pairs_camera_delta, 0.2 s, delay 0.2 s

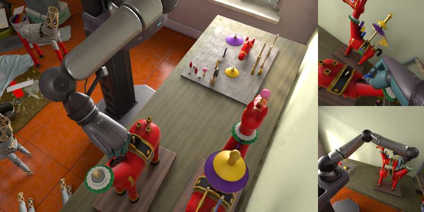R -103 113 686, 5 61 79, 85 39 -35, 0, tips 16 38 124, 16 53 126, 6 45 64, -10 42 57, -22 41 51. Base. Camera 1672, 0 -58 -81

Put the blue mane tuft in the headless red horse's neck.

position x=+1 y=+0 z=+2 rotation rx=+0.2 ry=+0.0 rz=+0.0 thumb thumb_x=+2 thumb_y=+8 thumb_z=-2 index index_x=+1 index_y=-8 index_z=-2 middle middle_x=+0 middle_y=+0 middle_z=+0 ring ring_x=+0 ring_y=+0 ring_z=+0 little little_x=+1 little_y=-1 little_z=+1 | base forward=+0 left=+0 turn_left=+0.0
